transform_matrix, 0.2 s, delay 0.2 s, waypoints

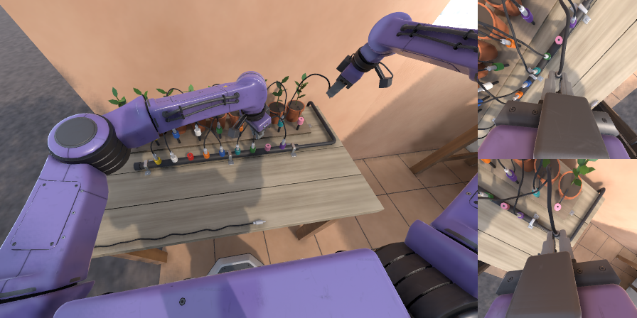R 622 -431 291, 34 10 -93, 66 -73 16, 12. L 529 -140 216, 22 -23 -95, -87 -48 -9, 12. Base. Camera 122 -11 658, 57 -9 -82, -15 -99 0
right matrix: 0.664 0.665 0.342 0.622 0.677 -0.729 0.101 -0.431 0.316 0.164 -0.934 0.291; gripper: 0.012
left matrix: 0.433 -0.874 0.219 0.529 -0.850 -0.477 -0.225 -0.140 0.301 -0.089 -0.949 0.216; gripper: 0.012
base: 0.000 0.000 0.000

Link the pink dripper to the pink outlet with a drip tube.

right matrix: 0.688 0.511 0.515 0.675 0.440 -0.858 0.265 -0.419 0.577 0.045 -0.815 0.251; gripper: 0.000
left matrix: 0.453 -0.824 0.339 0.573 -0.684 -0.566 -0.460 -0.188 0.571 -0.024 -0.821 0.186; gripper: 0.000
